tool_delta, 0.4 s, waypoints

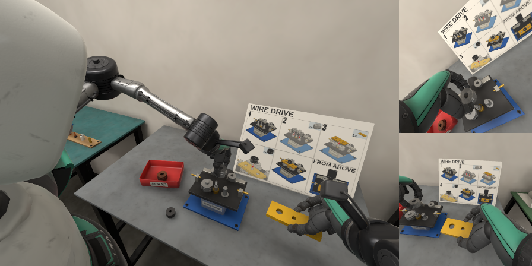R 213 387 257, -44 83 35, 62 -1 78, 24, tips 14 20 124, 16 72 126, 6 45 63, -10 43 56, -22 42 51. L 60 406 443, 1 100 1, -43 1 -90, 32, tips 15 -22 124, 24 -70 125, 6 -70 125, -10 -43 56, -22 -42 51. Base. Camera 569, -1 52 85, 100 2 0

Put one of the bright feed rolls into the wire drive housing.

R500500500500500500485t504527492i503471490m500500500r500500500l500500500 L526520521499500502485t502472491i498515496m500515494r500501500l501501501
